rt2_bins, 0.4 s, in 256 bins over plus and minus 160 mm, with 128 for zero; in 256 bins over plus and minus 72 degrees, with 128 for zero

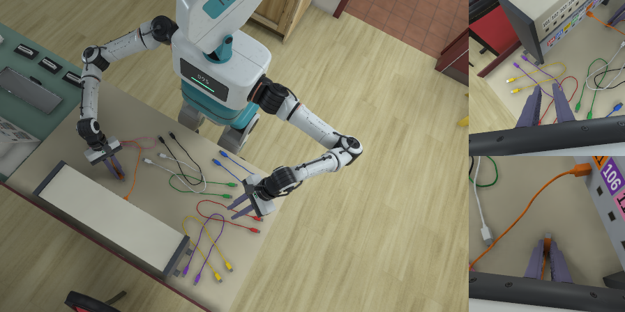R 529 -143 796, 16 47 -86, 95 -33 0, 14. L 444 344 1031, 42 -27 -86, -55 -84 -1, 24. Base. Camera 710 347 2099, -38 -10 -92, -54 83 13

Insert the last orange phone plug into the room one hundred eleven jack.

0 121 108 141 128 128 128 255 128 128 128 128 128 128 207 128 128 128
